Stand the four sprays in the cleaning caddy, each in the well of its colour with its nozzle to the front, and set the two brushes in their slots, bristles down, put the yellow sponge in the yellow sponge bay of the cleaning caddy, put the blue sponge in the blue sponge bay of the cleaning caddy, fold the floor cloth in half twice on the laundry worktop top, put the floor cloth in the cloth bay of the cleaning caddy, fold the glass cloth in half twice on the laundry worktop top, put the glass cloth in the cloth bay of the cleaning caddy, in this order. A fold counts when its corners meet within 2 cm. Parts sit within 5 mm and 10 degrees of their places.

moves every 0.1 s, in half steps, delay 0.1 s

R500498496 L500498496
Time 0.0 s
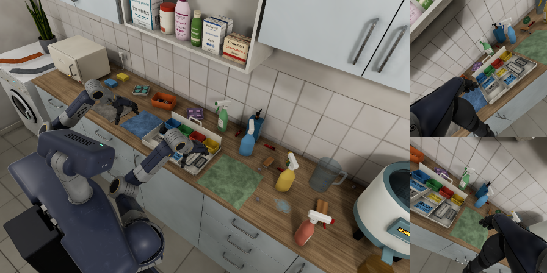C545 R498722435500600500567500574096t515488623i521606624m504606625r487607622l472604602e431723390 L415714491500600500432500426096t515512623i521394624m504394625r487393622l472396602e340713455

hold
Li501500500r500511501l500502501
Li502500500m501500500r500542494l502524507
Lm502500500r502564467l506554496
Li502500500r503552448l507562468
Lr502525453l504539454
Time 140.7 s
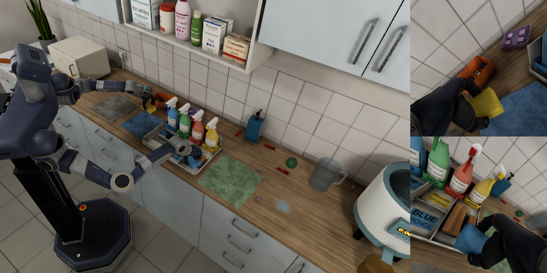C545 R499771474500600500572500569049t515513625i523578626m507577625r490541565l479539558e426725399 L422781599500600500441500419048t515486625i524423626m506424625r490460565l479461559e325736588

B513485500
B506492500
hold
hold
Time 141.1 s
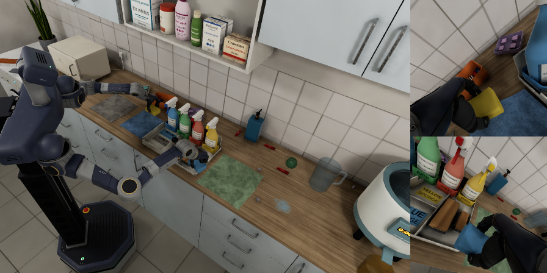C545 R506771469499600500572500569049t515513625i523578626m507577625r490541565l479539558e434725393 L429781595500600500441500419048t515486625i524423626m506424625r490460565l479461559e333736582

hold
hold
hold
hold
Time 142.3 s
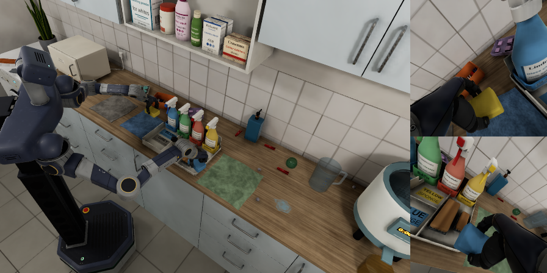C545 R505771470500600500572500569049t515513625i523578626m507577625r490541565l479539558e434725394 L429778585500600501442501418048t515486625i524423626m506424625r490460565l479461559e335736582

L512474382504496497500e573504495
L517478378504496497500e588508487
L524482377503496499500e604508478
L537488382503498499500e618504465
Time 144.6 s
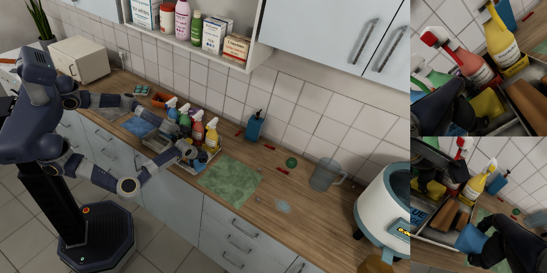C545 R505771470500600500572500569049t515513625i523578626m507577625r490541565l479539558e434725394 L486784526506599509441511420048t515486625i524423626m506424625r490460565l479461559e401732545

hold
hold
hold
L496510500
L495522502498498499500
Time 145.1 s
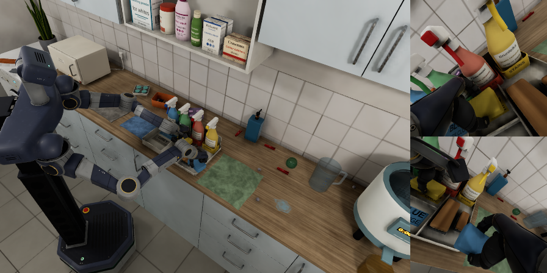C545 R505771470500600500572500569049t515513625i523578626m507577625r490541565l479539558e434725394 L485784526506599509441511420048t515486625i524423626m506424625r490460565l479461559e401732545

L497526501
L497524501
L497522501
L497518501501500498500
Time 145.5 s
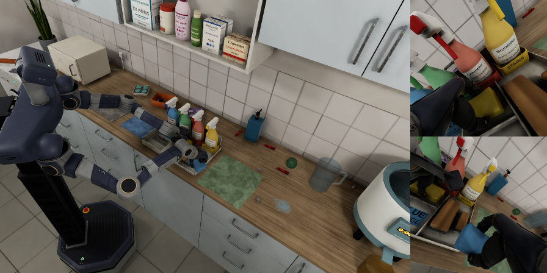C545 R505771470500600500572500569049t515513625i523578626m507577625r490541565l479539558e434725394 L485789526506599509442511419048t515486625i524423626m506424625r490460565l479461559e401735545

L498510499
hold
hold
hold
hold
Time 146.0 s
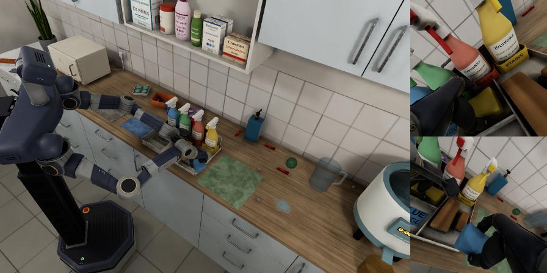C545 R505771470500600500572500569049t515513625i523578626m507577625r490541565l479539558e434725394 L485792526507599509442511419048t515486625i524423626m506424625r490460565l479461559e400736544

Lt500498500i500501500m500501500
Lt500501500i500497500m500497500r500500501
Lt500504500i500493500m500493500
Lt500505500i500493500m500492500
Li500494500m500493500
Lt501503500i500498500m500493500
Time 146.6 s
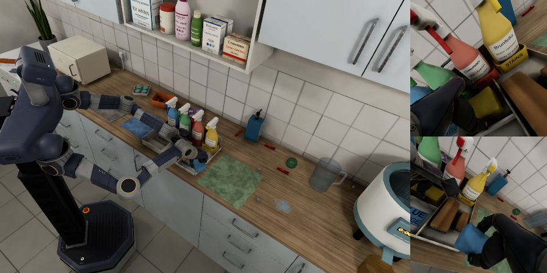C545 R505771470500600500572500569049t515513625i523578626m507577625r490541565l479539558e434725394 L485792526507599509442511419058t515490625i524416626m506419626r490460566l479461559e400736544

Lm500493499
Lt501503499m500492499
L499490502m501491499
L499472502t500504499
L485456494498502499500m501491500
L456452481496506500500t500501501m501496501e488492532
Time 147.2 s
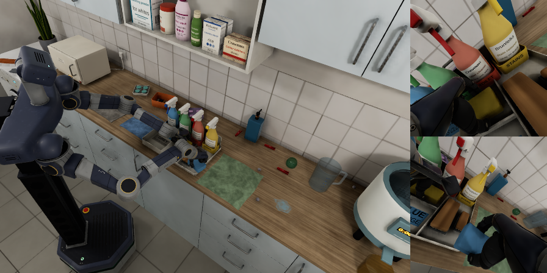C545 R505771470500600500572500569049t515513625i523578626m507577625r490541565l479539558e434725394 L485789526507599509442511419063t515492624i524415626m506414624r490460566l479461559e400736544

L424450481494510499500t500499501m500503501e470498554
L398448501492514498500m500505501e445506575
R490498506 L389446523489518499500m499505500e422510588
R479502518500498500500 L391440540487520500500t500499500e409506588
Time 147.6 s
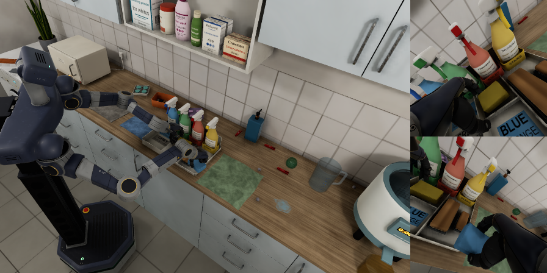C545 R505771469500600500572500569049t515513625i523578626m507577625r490541565l479539558e434725394 L471779524509600504437509423064t515493625i524415626m507412625r490460566l479461559e393735557

R464506535500496500500 L399440546487518500500e407502575
R447504554500494500500 L408446542488516501500e410498559
R432500570500492500500 L426458534492512503500e428496543
R421494583500490500500 L452468527495508502500
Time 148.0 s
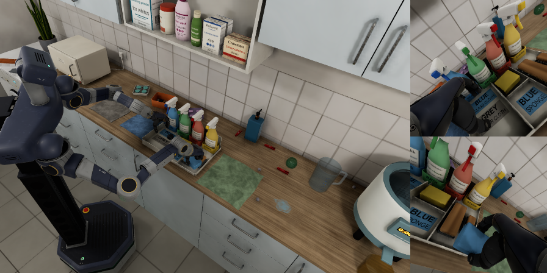C545 R498772477500600500570500571049t515513625i523578626m507577625r490541565l479539558e434726395 L449766532510599494427503432062t515492625i524415626m506415625r490460566l479461559e373736573

R414502582500488500500 L475480518
R412518578501488498500e502510535 L489490508
R419536568501488498500e500514534
R435550556500490500500
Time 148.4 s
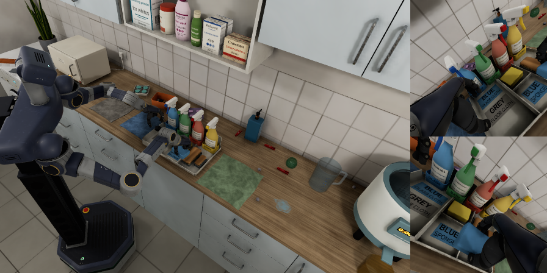C545 R480774495500600500564500577049t515513625i523578626m507577625r490541565l479539558e435728402 L442762537509599491425501434062t515492625i524415626m506415625r490460566l479461559e365736577

R459550544502492501500
R483538532
R497522519500498500500
R499508506
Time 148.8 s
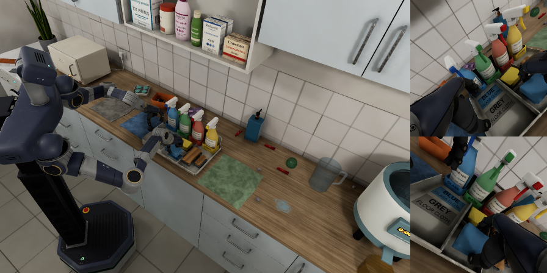C545 R471784506500600501559500580049t515513625i523578626m507577625r490541565l479539558e434732409 L442762537509599491425501434062t515492625i524415626m506415625r490460566l479461559e365736577

R498500499
hold
hold
hold
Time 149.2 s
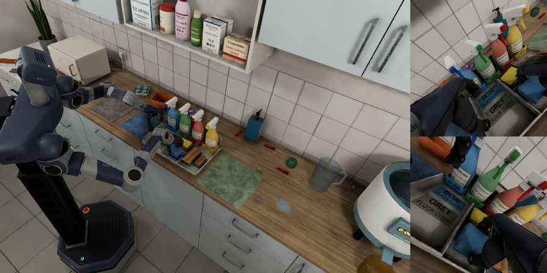C545 R471785507500600500559500581049t515513625i523578626m507577625r490541565l479539558e434733410 L442762537509599491425501434062t515492625i524415626m506415625r490460566l479461559e365736577

hold
hold
L499500497
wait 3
R500508496 L499498497
R501520494501498498500
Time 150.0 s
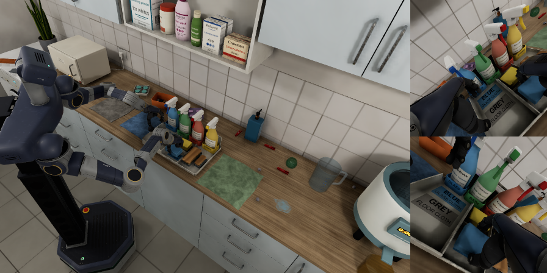C545 R471785507500600500559500581049t515513625i523578626m507577625r490541565l479539558e434733410 L442762537509599491425501434062t515492625i524415626m506415625r490460566l479461559e365736577

R501524494
R499524497
R498522499
R496520498
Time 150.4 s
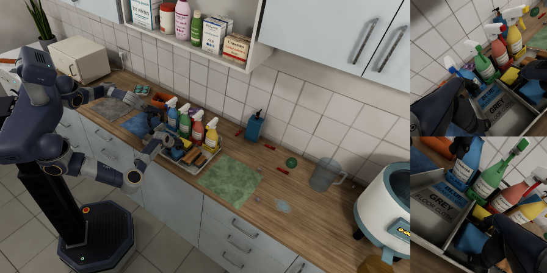C545 R471791507501600501558499581049t515513625i523578626m507577625r490541565l479539558e433735410 L442762536509599491425501434062t515492625i524415626m506415625r490460566l479461559e365736577

R496512498
hold
hold
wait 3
L483508493
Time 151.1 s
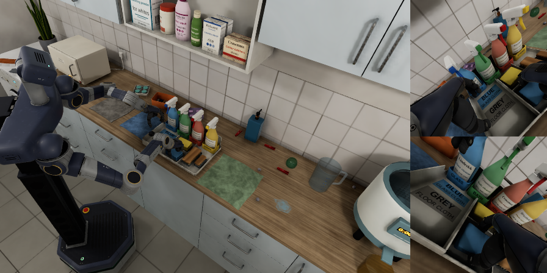C545 R471793507501600501558499581049t515513625i523578626m507577625r490541565l479539558e432737410 L442762536509599491425501434062t515492625i524415626m506415625r490460566l479461559e365736577

R499496497t500501500i500501500m500501500r500500501l500500501 L467518490
R499478497t500498500i500505500m500505500e507484499 L449530489
R497456496502502501500t500496500i500507500m500507500 L439538486
R493434492503510504500i500506500m500506500 L446532487e459520501
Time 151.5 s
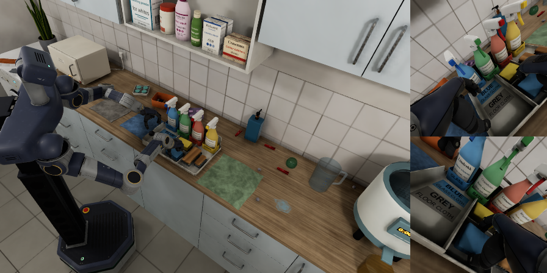C545 R471791506501600501558499581053t515512625i523580626m507579625r490541565l479539559e433735410 L436766535509599491425501434062t515492625i524415626m506415625r490460566l479461559e360739577

R491422486503516506500t500497499m500505500 L461522489
R498432495505514507500m500502500 L481512493
R506452505504510505500t500499500
R505474507502506501500m500499500 L500498500
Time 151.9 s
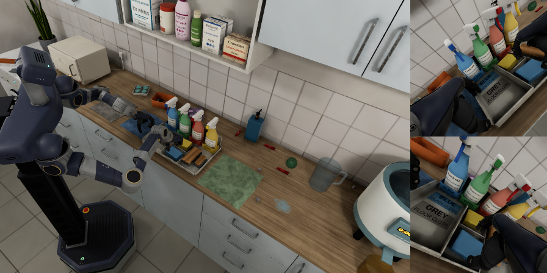C545 R470776505497600504565499576062t515508624i523585626m507586625r490541566l479539559e434730407 L427771533509599491425501434062t515492625i524415626m506415625r490460566l479461559e353743577

hold
L496498498
R497498496500500500500
hold
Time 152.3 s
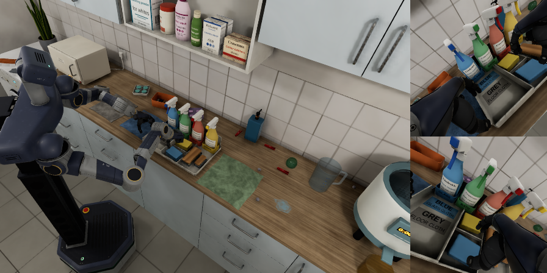C545 R471773507497600505568499574062t515508625i523585626m507585625r490541566l479539559e435729408 L428771533509599491425501434062t515492625i524415626m506415625r490460566l479461559e353743577

R499500497
R501502498
hold
hold
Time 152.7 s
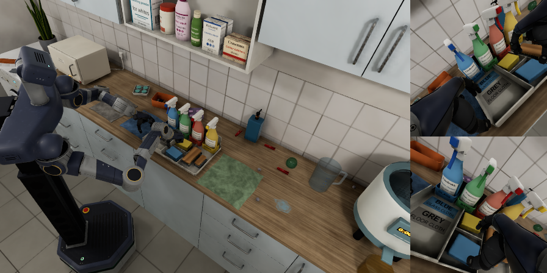C545 R471774506496600505568499574062t515508625i523585626m507585625r490541566l479539559e435729408 L427771533509599491425501434062t515492625i524415626m506415625r490460566l479461559e353743577

hold
B499502500
R499500497 B494508502
B487516505
